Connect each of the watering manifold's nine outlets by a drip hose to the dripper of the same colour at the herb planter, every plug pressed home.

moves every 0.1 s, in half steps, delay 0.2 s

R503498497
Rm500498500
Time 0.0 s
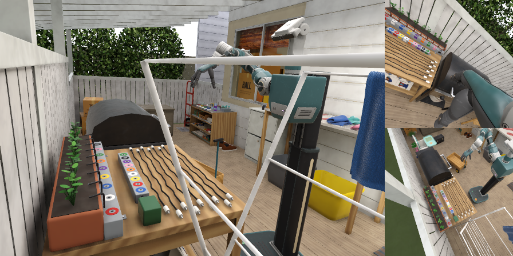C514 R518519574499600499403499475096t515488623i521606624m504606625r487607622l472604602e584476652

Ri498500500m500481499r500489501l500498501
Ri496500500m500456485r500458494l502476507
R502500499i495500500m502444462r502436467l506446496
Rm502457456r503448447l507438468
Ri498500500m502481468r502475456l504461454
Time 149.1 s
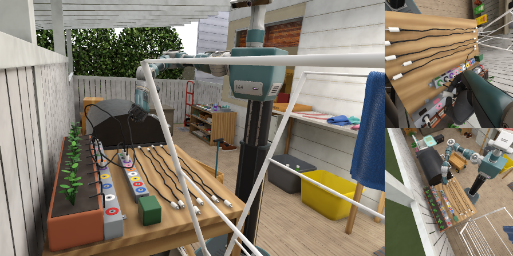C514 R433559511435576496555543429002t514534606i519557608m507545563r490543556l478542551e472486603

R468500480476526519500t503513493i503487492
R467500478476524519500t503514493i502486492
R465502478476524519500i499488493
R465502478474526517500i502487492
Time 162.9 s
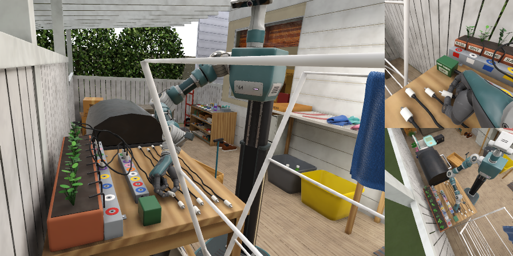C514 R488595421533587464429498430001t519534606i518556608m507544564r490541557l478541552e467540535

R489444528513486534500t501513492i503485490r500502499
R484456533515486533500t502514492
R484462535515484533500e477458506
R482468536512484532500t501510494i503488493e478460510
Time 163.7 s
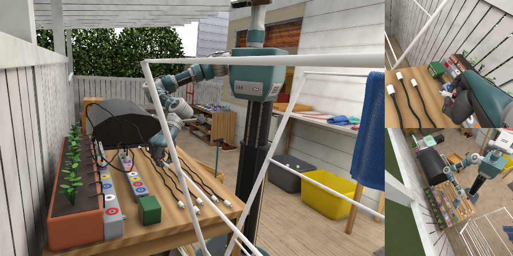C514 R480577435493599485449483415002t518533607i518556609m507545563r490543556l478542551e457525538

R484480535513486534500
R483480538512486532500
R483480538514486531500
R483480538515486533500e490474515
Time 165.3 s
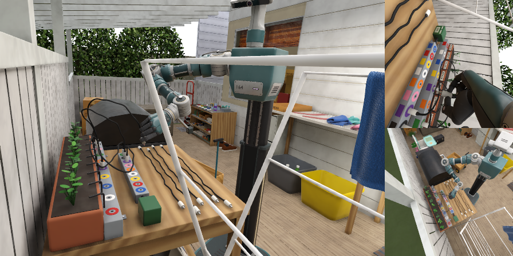C514 R452567466416554497502497400002t518533607i519556609m507545563r490543556l478542551e453510558

R485544504
R496528499
hold
hold
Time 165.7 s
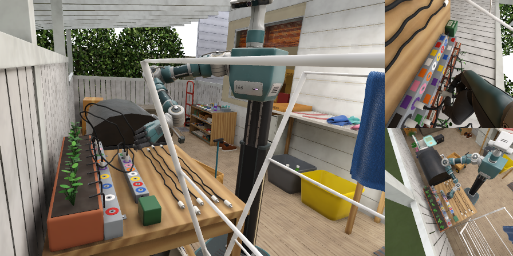C514 R447575468413548496505500400002t518533607i519556609m507545563r490543556l478542551e454512559

hold
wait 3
R504500501t499506496i501491495
R504510499499500502500
R502524499497500503500
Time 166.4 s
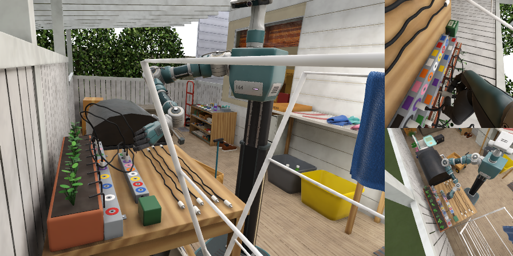C514 R447575467413549496504500400002t518533607i519556609m507545563r490543556l478542551e454513559

R501538498495500505500
R497544497494500508500
R487538497494500510500
R475524498494500508500e502508493
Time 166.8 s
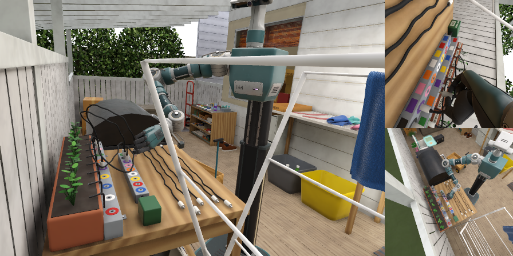C514 R447581467411546495505498400002t517533607i518556609m507545563r490543556l478542551e455517556

R475512498495500505500
R479504499
R489502499t501507496
hold
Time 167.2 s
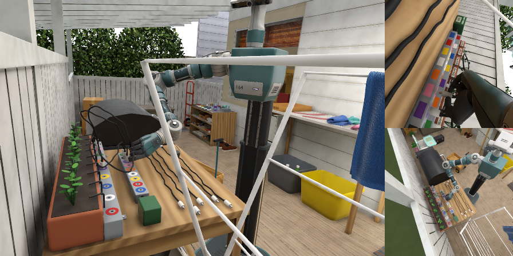C514 R442586466409541493505494400002t517533607i518556609m507545563r490543556l478542551e455519556

R504498499
hold
hold
R502498501501500502500
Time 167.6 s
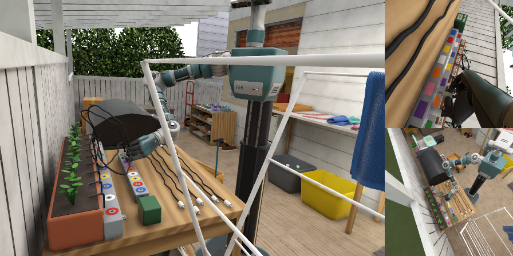C514 R441586466409541493505494400002t518533607i518556609m507545563r490543556l478542551e455518556

hold
Rt501508496i502489495
R504504499498500501500i502489494
R504508499t500509496
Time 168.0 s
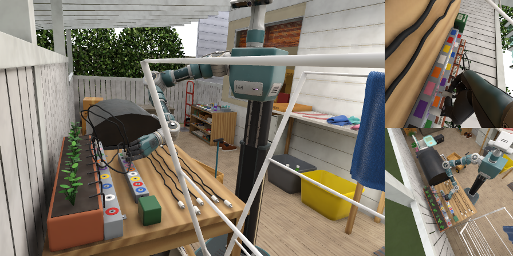C514 R441586466409541493505495400002t518533607i518556609m507545563r490543556l478542551e455519556

R502508499
R500508500t501509495
R501506502499500498500
R503508503499500496500t501510495i502488493
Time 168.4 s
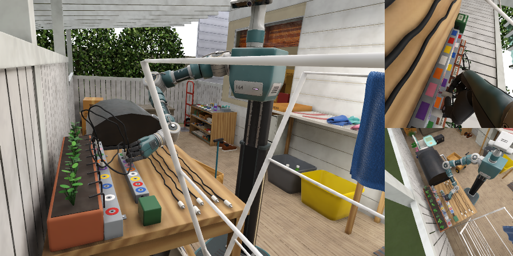C514 R441587466409540493505494400002t517533607i518556609m507545563r490543556l478542551e456520555

R505508505500500494500t502512494i503486492
R505510505500500494500t502513493i502485491
R504510507501500496500t504515492i498484489
R502508506499500496500t505517490i503482487
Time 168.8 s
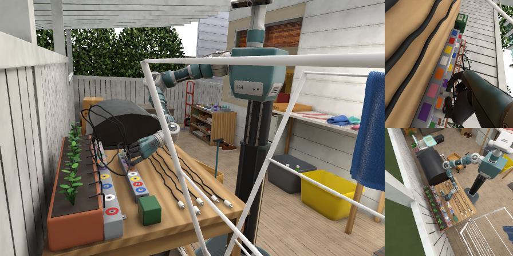C514 R441588466410543493505493400001t515534607i522556609m507545563r490543556l478542551e456520556

Rt505519489i504480486
hold
hold
Ri504480486
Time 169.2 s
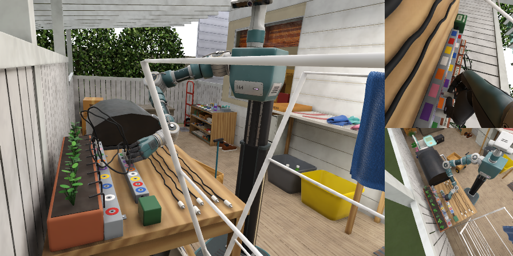C514 R441589466411545492504492400001t514534606i519556609m507545563r490543556l478542551e456519556

Rt506521487i504478484
R503510505492506500500t508528479i507472475
R503516505483512498500t508529478i507471474
R504520507479514497500
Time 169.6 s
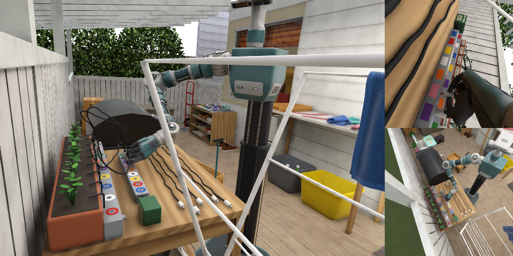C514 R441589466411545492504491400001t514534606i519556609m507545563r490543556l478542551e456520556

R504522509479514499500
R506522507483512498500
R509522502487508499500
R506524500489506499500
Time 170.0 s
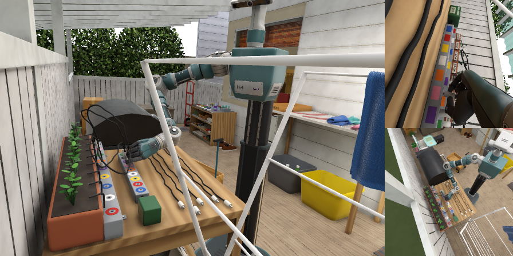C514 R441590467411544494494475403000t512536605i518557609m507545563r490543556l478542551e458525555

R504524499491506498500
R502526501491506498500
R499522504489506499500e506514490
R502522506489506499500
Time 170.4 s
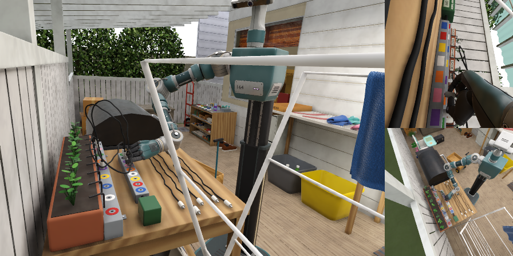C514 R441592467411545495489467406000t510537605i519557608m507545563r490543556l478542551e459528554

R503524505491508498500
R503524505
hold
hold
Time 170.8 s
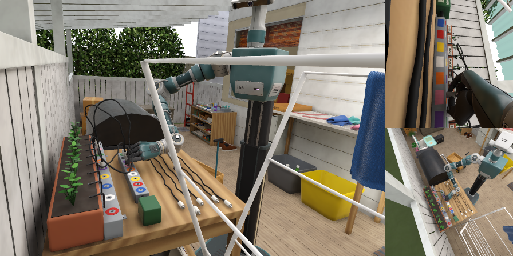C514 R441592467410544495485459410000t509538605i519557608m507545563r490543556l478542551e460530552

hold
hold
hold
R501510504513494501500t513525482i507471477
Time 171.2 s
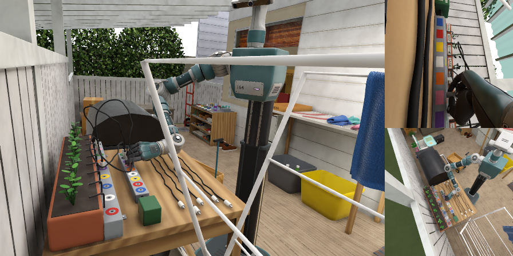C514 R441592467410544495484459410000t509538604i519558608m507545563r490543556l478542551e460530552

R499500502521488503500t511517489i505479485m500499503r500499502l500499501
R499498502526484506500t508503499i501496496m499500507r500499503l501497504
R501498504529484507500t506493501i499507499m499499510r500496507l500499506
R509498504526484506500t507492501i499508499m500500509r500498508l501499504
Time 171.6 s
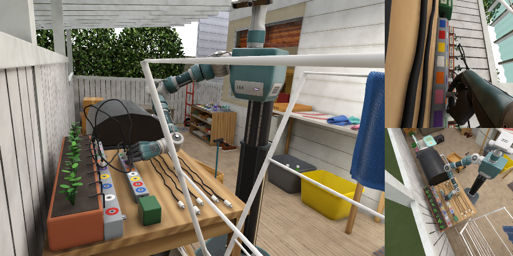C514 R441592467410544495490468406000t511537605i518557608m507544564r490543557l478541552e458527554

R519494501524486504500t506491502i499507500m500500505l500500503
R536484495516490504500t502496501m500500502l500500502
R553470488t500499500i500500501l500500502e497496488
R559442487t499501499i500499500e495488489
